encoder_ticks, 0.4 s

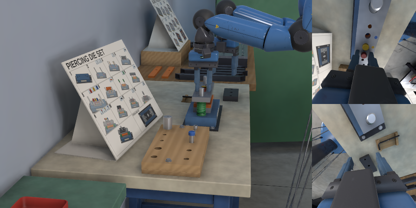R joints -10 -4 113 0 -109 -55, 400 -160 132, 0 0 -100, 90 -43 0, 70. L joints -26 16 86 0 -102 -73, 486 23 115, -1 1 -100, -99 14 1, 28. Torso joints 835. Base. Camera 579 1573 513, 4 -96 -28, -100 -4 -1
1937,2004,3336,2049,806,1426,70,1757,2225,3029,2043,884,1221,28,835,0,0,2048

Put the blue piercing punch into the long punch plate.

1937,2003,3337,2049,806,1426,70,1762,2227,3064,2044,847,1222,28,835,0,0,2048
